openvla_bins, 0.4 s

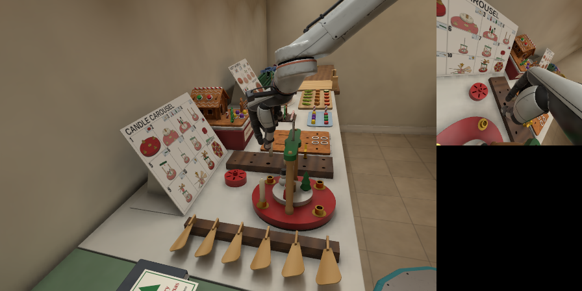R 143 -13 812, 14 86 48, -35 -41 84, 4, tips 21 48 176, 23 84 178, 9 62 106, -14 57 94, -31 55 85. Base. Camera 485, -10 -91 -41

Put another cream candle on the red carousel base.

180 120 166 129 150 152 7 128 128 128 128 128 128 128 128 128 128 128 128 128 128 128 128 128 128
